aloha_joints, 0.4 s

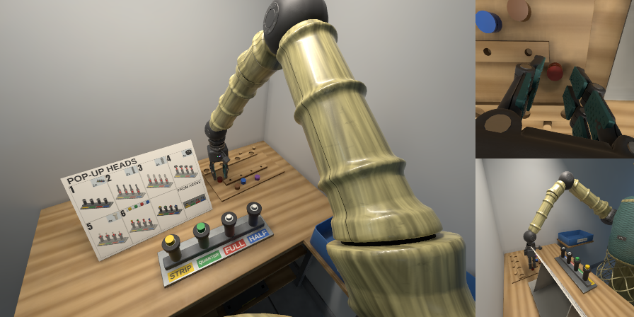R joints 125 10 11 92 -26 -36 26, 813 -223 62, 0 -1 -100, 11 99 -1, 38. Torso joints 652. Base. Camera 129 -33 712, 72 -30 -63, -38 -93 0
[2.174, 0.173, 0.186, 1.600, -0.447, -0.629, 0.448, 0.34, 0.652, 0.000, 0.000, 0.000]

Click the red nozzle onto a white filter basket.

[2.142, 0.167, 0.180, 1.593, -0.448, -0.602, 0.449, 0.34, 0.652, 0.000, 0.000, 0.000]
